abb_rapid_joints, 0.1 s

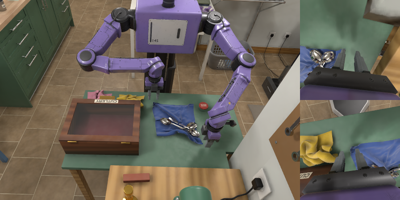R joints 66 37 88 129 -84 -109 127, 324 -61 66, 8 1 -100, -2 100 0, 34. L joints 72 30 98 67 -73 -100 -24, 608 196 57, 0 0 -100, 100 -1 0, 30. Torso joints 834. Base. Camera 1150 -117 931, -68 3 -73, 0 100 4
T_ROB_R: MoveAbsJ [66.2,37.1,88.3,129.5,-84.3,-109.1,126.8], vmax, fine, tool0;
T_ROB_R: g_MoveTo 34.0;
T_ROB_L: MoveAbsJ [72.4,30.4,98.0,66.6,-72.7,-99.8,-23.9], vmax, fine, tool0;
T_ROB_L: g_MoveTo 29.8;
Set_torso [833.6];
Set_base [0.0,0.0,0.0];

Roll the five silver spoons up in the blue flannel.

T_ROB_R: MoveAbsJ [69.4,35.5,90.2,127.2,-78.1,-110.7,121.7], vmax, fine, tool0;
T_ROB_L: MoveAbsJ [73.6,32.5,98.0,70.7,-71.2,-101.9,-21.0], vmax, fine, tool0;
